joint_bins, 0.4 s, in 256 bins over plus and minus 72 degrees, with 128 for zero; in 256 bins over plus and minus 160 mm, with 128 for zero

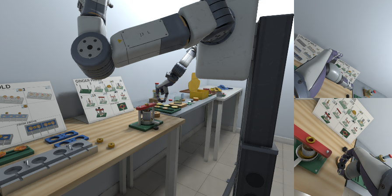R joints 99 65 -140 138 -162 67 -71, 392 -268 140, -1 0 -100, 98 -18 -1, 22, tips 15 28 124, 24 65 125, 6 66 125, -10 42 56, -22 42 51. L joints 62 35 -13 117 63 -85 96, 551 137 606, 24 -91 -34, -95 -29 9, 96, tips 15 12 123, 21 -106 124, 4 -106 125, -13 -107 122, -28 -104 102. Torso joints 835. Base. Camera 2 779 368, 42 -89 -19, -90 -43 1

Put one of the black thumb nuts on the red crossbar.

119 128 150 125 140 114 93 19 128 129 128 128 128 128 128 128 128 127 129 127 128 128 128 128 128 128 129 128 128 128 255 128 128 128 128 128 128 128 128 128 128 128 128 128 128 128 129 128 128 128
